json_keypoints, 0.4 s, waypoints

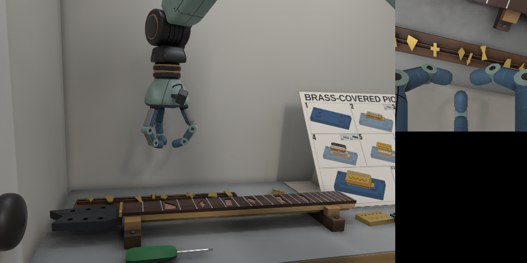R 516 -173 1017, 0 0 -100, 88 47 0, 25, tips 0 -21 133, 18 10 132, -18 10 133. Base. Camera 105 328 1157, 54 -83 -16, -83 -55 3
{"arm": {"points": [515.7, -172.8, 1136.7, 495.8, -183.9, 1016.7, 535.8, -162.5, 1016.6], "thumb": [0.0, -20.8, 132.9], "index": [18.0, 10.2, 132.4], "middle": [-17.9, 10.1, 132.6]}, "base": [0.0, 0.0, 0.000]}

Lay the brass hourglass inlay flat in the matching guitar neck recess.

{"arm": {"points": [529.6, -153.8, 1120.1, 516.3, -168.3, 1000.0, 551.5, -148.5, 1000.5], "thumb": [0.0, -18.3, 132.4], "index": [15.4, 8.7, 131.9], "middle": [-14.8, 8.5, 132.1]}}
